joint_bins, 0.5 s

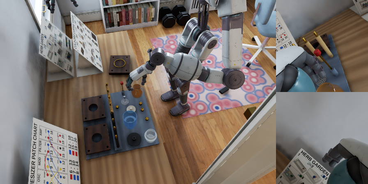R joints 93 45 -71 92 -121 78 -135, 817 -219 463, 0 0 -100, 100 0 0, 119, tips 21 -14 152, 30 130 154, 6 130 155. L joints 13 38 -22 123 15 -75 38, 549 232 103, 3 0 -100, -100 0 -3, 64, tips 22 -16 153, 34 -100 155, 9 -100 155. Torso joints 557. Base. Camera 881 1011 1162, -24 -55 -80, -91 41 -1

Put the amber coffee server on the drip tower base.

128 128 128 128 128 128 128 255 128 128 128 128 128 128 128 128 128 125 126 126 122 124 136 128 100 128 122 128 128 135 128 128 134 128 128 128 128 128
